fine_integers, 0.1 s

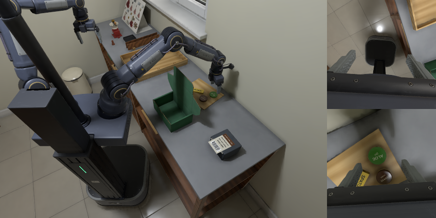R 297 -746 104, 1 -10 -99, -97 -24 2, 85. L 446 21 374, 0 0 -100, 0 -100 0, 110. Base. Camera -569 -480 936, 64 6 -77, 3 -100 -6
29677,-74570,10434,24135,-18859,1109,8500,44554,2099,37363,-31400,-4,34,11000,0,0,0

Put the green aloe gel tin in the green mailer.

29448,-74651,9493,24231,-18957,1262,8500,44524,2111,37374,-31410,-1,15,11000,4,2,3
